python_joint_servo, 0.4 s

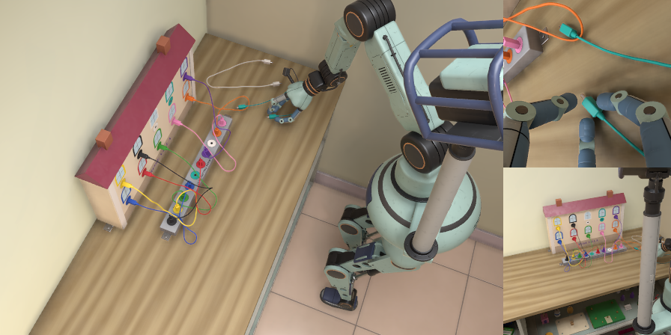R joints 35 44 121 102 44 15, 447 -149 825, 57 36 -74, -63 -39 -68, 25, tips 0 -21 147, 18 10 146, -18 10 146. Torso joints 288. Base. Camera 185 946 2420, 14 -47 -87, -93 -36 4
arm.servo_j([0.618, 0.775, 2.106, 1.782, 0.766, 0.264])
arm.gripper.move(0.025)
arm.move_thumb(0.000, -0.021, 0.147)
arm.move_index(0.018, 0.010, 0.146)
arm.move_middle(-0.018, 0.010, 0.146)
torso.move(0.288)
base.move(0.000, 0.000, 0.000)

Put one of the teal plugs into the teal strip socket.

arm.servo_j([0.615, 0.791, 2.099, 1.797, 0.767, 0.249])
arm.gripper.move(0.023)
arm.move_thumb(0.000, -0.018, 0.147)
arm.move_index(0.016, 0.009, 0.146)
arm.move_middle(-0.016, 0.009, 0.146)
